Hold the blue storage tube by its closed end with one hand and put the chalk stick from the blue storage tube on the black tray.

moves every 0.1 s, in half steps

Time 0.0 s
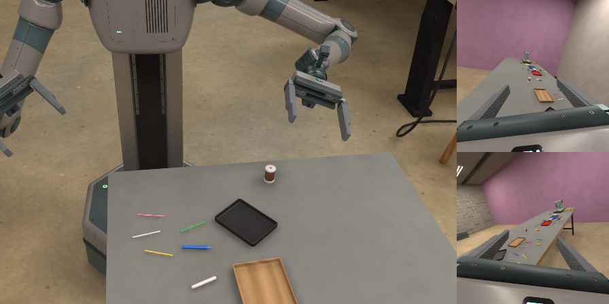C538 R408666471570507429432535436128e342728568 L562675496496507400405467501128e597686640

R499498502500500500460 L499498502500500500460
R507502499501498503460 L495498502499504502460
R523508494500492509460 L490498502497508505460
R549518487501484516460 L483498503496516513460
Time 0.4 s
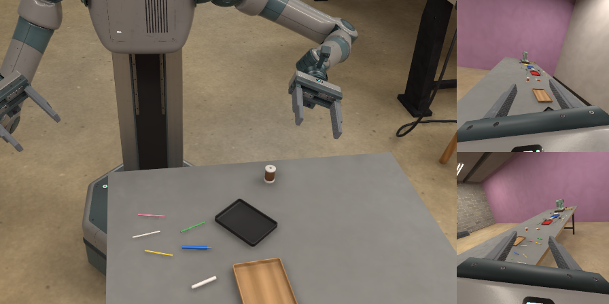C538 R410667470571509430432534435072e342727567 L561675495493506400406466504073e597686640

R575530479501476525460 L477498502492526521460
R594538473504472533475 L470498503490534524471
R601544472504468538500 L465498503487538525500
R604546471504468538500 L462494504486540524500
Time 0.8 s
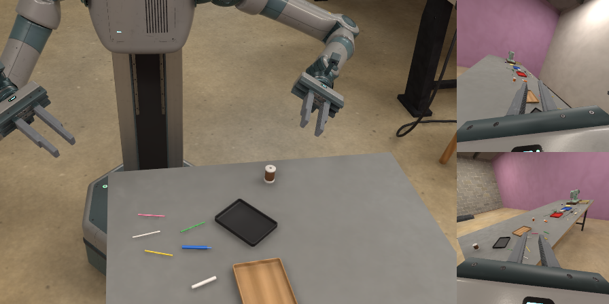C538 R426674465579523443438523425031e342721555 L556675495475498403414454523029e598683642

R601548472504466538500 L460494504485542521500
R601548472504466538500 L455492504482542518500
R599548471504466538500e550446404 L453492504482544513500
R598550473504468538500e563446406 L452492503481544506500
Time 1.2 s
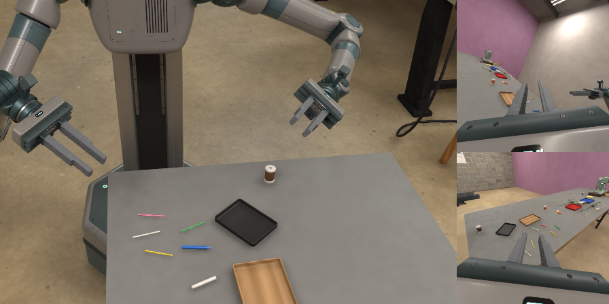C538 R443682460581541459450512414031e347713539 L549675495453486413428450547029e600681638

R598550473504468538500 L449490504480544499500
R596552474502468537500 L447490503481542488500
R593552475502466537500 L445490502483538480500
R590554476502466537500 L448492501486534470500
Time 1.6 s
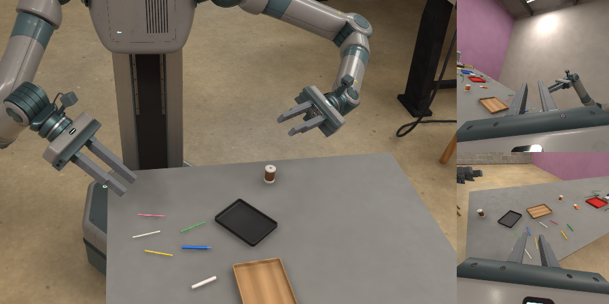C538 R459691456577559475466504406031e359703525 L541673495433481428438460568029e604676627

R590556476504468538500 L453494501489530463500
R589560475504468538500 L458494499492524458500
R586564476504468538500 L462496499496520455500
R580568479502468537500e612436451 L467498499501516453500
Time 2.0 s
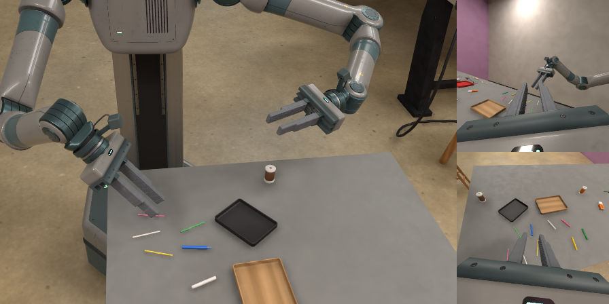C538 R475702451566575490484501401031e374692513 L534673494421495439442477578029e608666618

R573574483502468537500 L471498499504514453500
R560572488502472532500 L479498498504510457500
R542562492500478527500 L485498499504508466500
R522542496500486518500 L489498499503504477500
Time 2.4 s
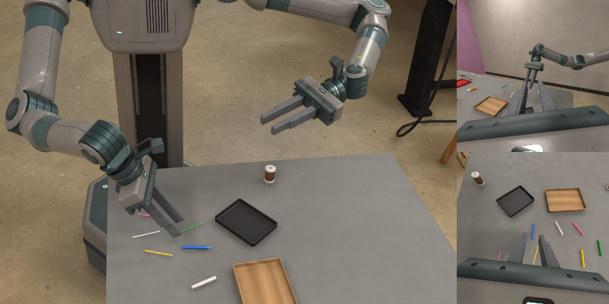C538 R485714449552585500500500400031e391683508 L531673493418515444443489581029e610655613

hold
hold
R499500502
L498498504
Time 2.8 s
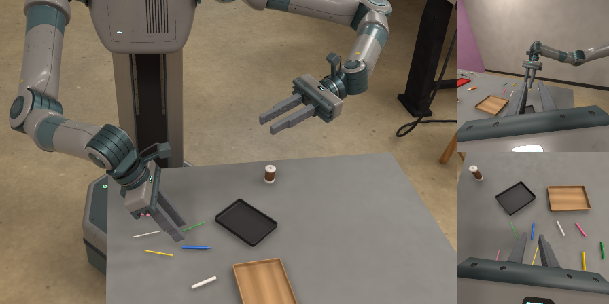C538 R485715449550587501502500400031e394681507 L530673493419518444442490581029e611654612

hold
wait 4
R496496503 L496496503
R496494504 L496496504
hold
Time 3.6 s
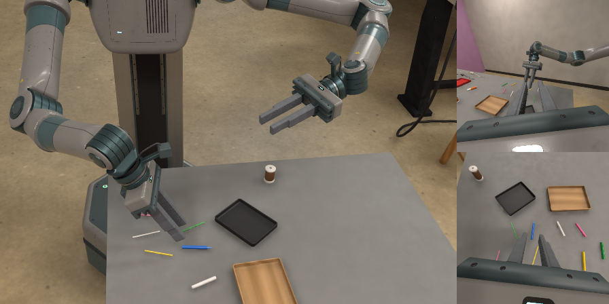C538 R485715449550587501502500400031e394681507 L530673494419518445442490581029e611654612

hold
hold
R499500502500500500492
R504508502
R511522501
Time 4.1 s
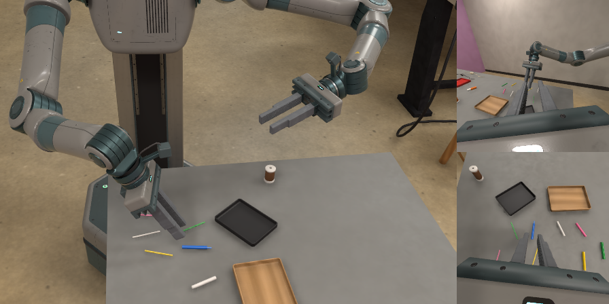C538 R485715449550587501502500400023e394681507 L530673494419518444442490581029e611653612

R519542503
R523558503498500499500
R521558504
R511550501
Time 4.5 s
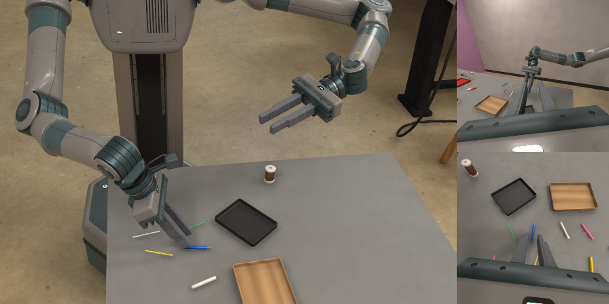C538 R489724449550587501502500400023e397684509 L530673494419518444442490581029e611653612

R504532502
R500516500
R499506502
hold
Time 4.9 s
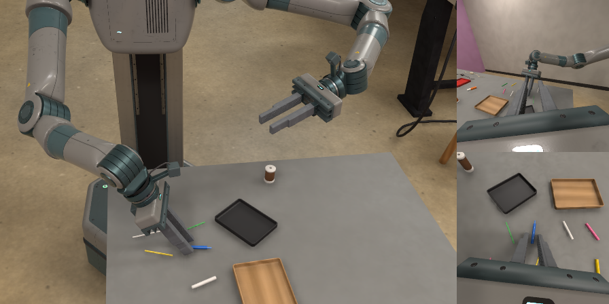C538 R490728449550586501502500400024e398685510 L530673494419518444442490581029e611653612

hold
hold
hold
R499500502500500500484
R499498502
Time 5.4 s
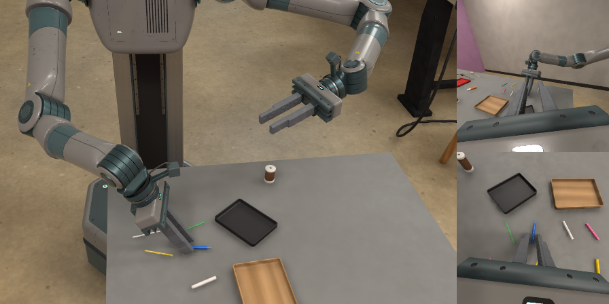C538 R489728449550586501502500400007e398685510 L530673494419518445442490581029e611654612

hold
hold
hold
hold
R498486504498496499500 L491504500502502496500
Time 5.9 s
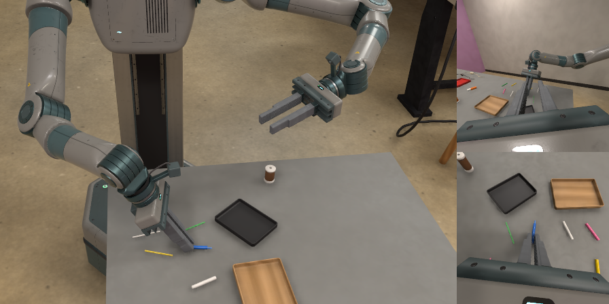C538 R490728449550587501502500400007e398685510 L530673494419518445442490581029e611654612

R499472506495492497500 L485514495503502490500
R504448513490482493500e496494496 L472530488506502479500
R507430521484474487500e489496495 L462542481508502470500
R515420537481466484500 L456550476511504465500
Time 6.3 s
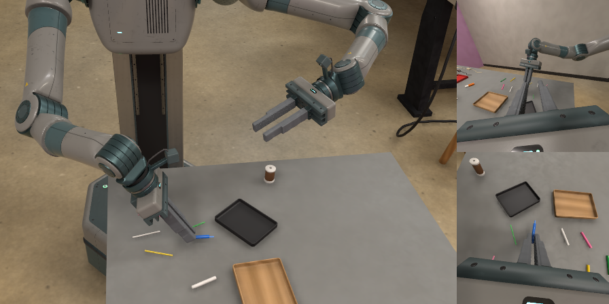C538 R491720451554584501512493401007e396685509 L526678491421529447443494582029e610655608

R520422550479462483500 L454554472513504462500
R526430564480460481500 L454556472513504460500
R529438572479460480500 L455558473512504459500
R530448578479460480500 L458558472511502461500
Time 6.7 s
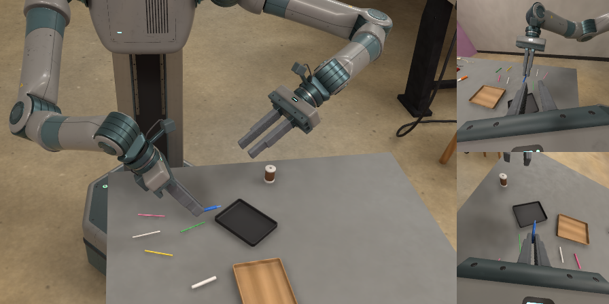C538 R495708461562579504532479408007e392686509 L518688486428550452445500583029e608658595

R531456581479460483500 L460554473510502462500
R527468572483466485500 L467542477509502469500
R521476557487474489500e504518511 L477530484507502477500
R512486535493484492500 L487516491503500486500
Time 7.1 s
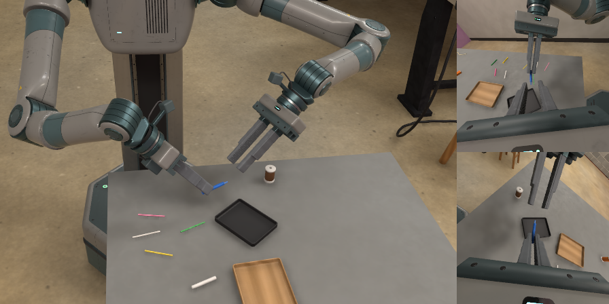C538 R499703472567574508546467418007e391689511 L513695483436563456446505584029e604660583

L492508498502500492500
hold
hold
hold
hold
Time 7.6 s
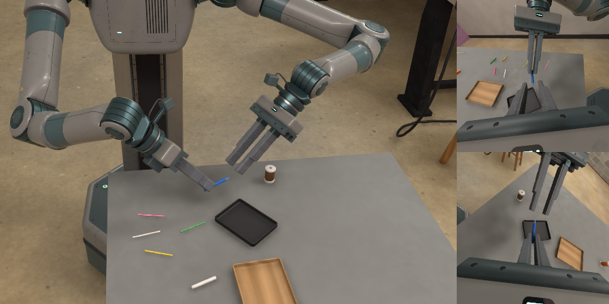C538 R500703473567573509548466419007e391690512 L513696482438565456446506584029e603660581

hold
L492504498500500500494
L484510492
L476520486500500500496
L472524484
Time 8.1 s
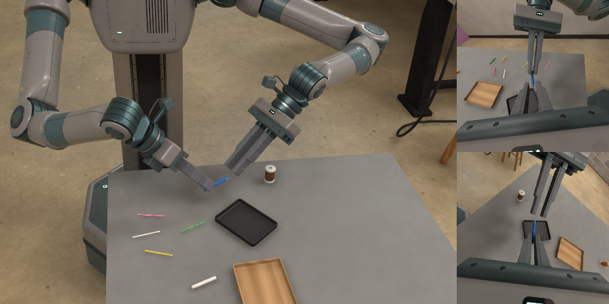C538 R500703474567573509548466419007e391690512 L511698481438565456446506584019e602662579

L478522487
L484512492
hold
L496500500
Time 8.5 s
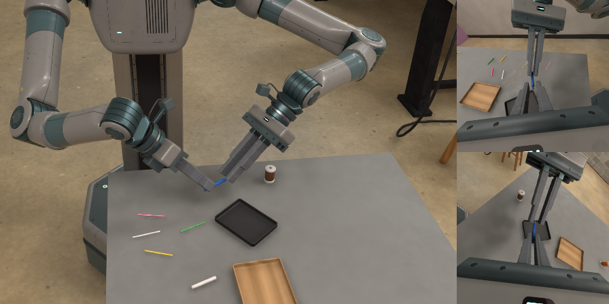C538 R500703473567573509548466419007e391690512 L508701479438565456446505584019e600664577

hold
hold
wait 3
L499496502500500500494
hold
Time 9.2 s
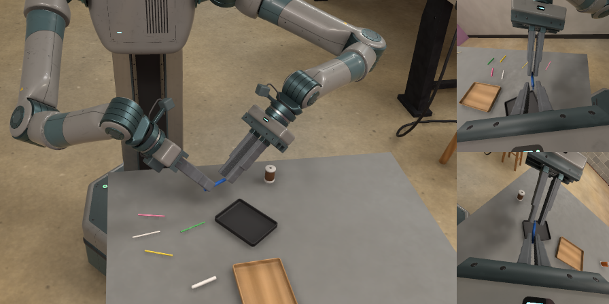C538 R500703473567573509548466419007e391690512 L508701479438565456446506584013e600664577

L499496502500500500497
hold
hold
hold
L496498503498500499497
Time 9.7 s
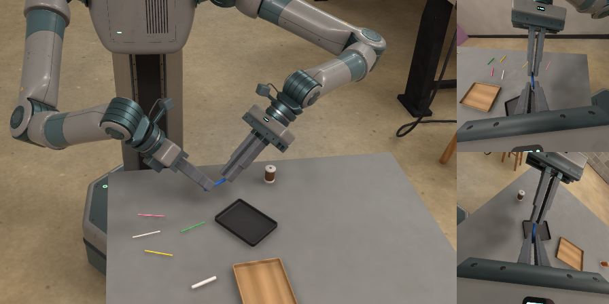C538 R500703473567573509548466419007e391690512 L508701479438565456446505584009e600664577

hold
hold
hold
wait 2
L504496504
